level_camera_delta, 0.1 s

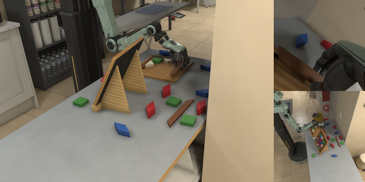R 217 703 1543, 14 99 -9, 85 -16 -50, 24, tips 20 32 148, 31 75 150, 9 75 150, -13 51 67. Base. Camera 755, -3 49 87, 100 5 0

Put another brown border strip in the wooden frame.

R499502503501500500485t502516496i499493498m500492497r500500500 B500500500
